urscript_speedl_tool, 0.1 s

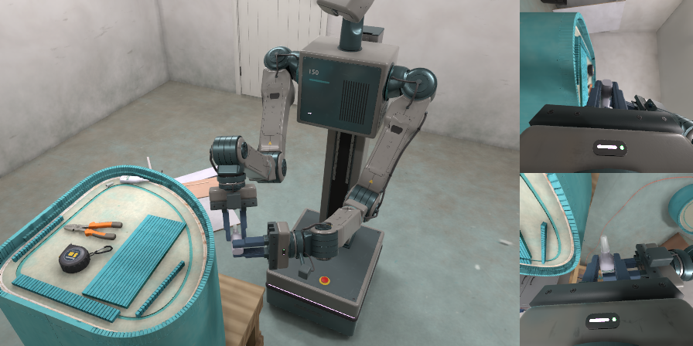R -68 688 700, 5 91 -42, 99 0 13, 27. L -62 692 658, -99 -3 -12, 2 -100 10, 18. Camera 1700, -1 58 81, 100 1 0

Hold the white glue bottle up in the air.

speedl(in_tool([0.000, 0.000, 0.000, 0.00, 0.00, 0.00]), a=5) # right
rq_move(135) # right
speedl(in_tool([0.000, 0.000, 0.000, 0.00, 0.00, 0.00]), a=5) # left
rq_move(255) # left
